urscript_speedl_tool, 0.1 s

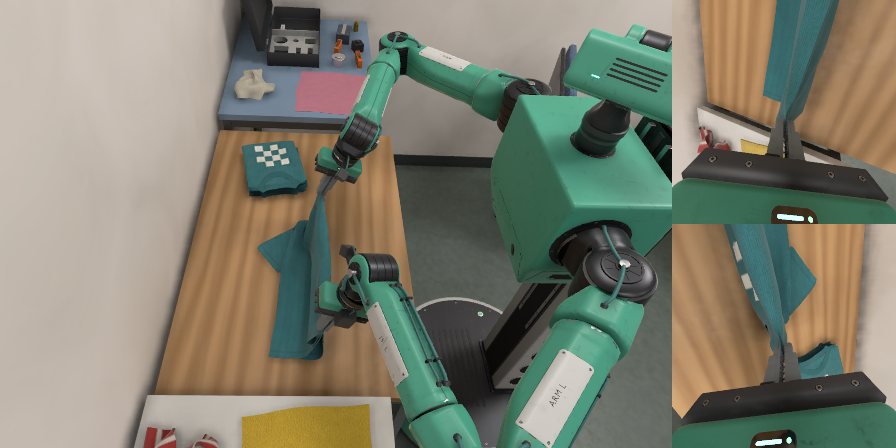R 8 848 840, -39 92 -1, -92 -39 -1, 3. L 20 850 448, -39 92 0, 92 39 1, 4. Base. Camera 999, 4 76 65, 100 -5 0

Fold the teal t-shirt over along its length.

speedl(in_tool([0.000, -0.129, 0.064, -0.11, 0.00, 0.00]), a=5) # right
rq_move(254) # right
speedl(in_tool([0.001, 0.135, 0.053, 0.11, -0.01, 0.02]), a=5) # left
rq_move(255) # left
set_base([0.000, 0.000, 0.00])
